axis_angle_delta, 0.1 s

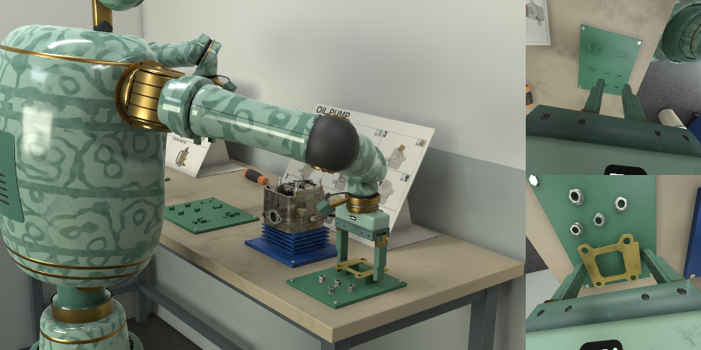R 449 -355 34, 1 0 -100, 0 100 0, 96. L 394 149 212, 0 1 -100, -100 0 0, 30. Base. Camera -551 -1404 606, 57 78 -26, 81 -58 1

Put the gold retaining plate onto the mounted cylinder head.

right position: 0.0 0.0 0.0; rotation: 0.04 -1.00 -0.02 0.1; gripper: 5.6
left position: 0.0 0.0 0.0; rotation: -0.91 0.01 0.41 0.1
base: 0.0 0.0 0.0
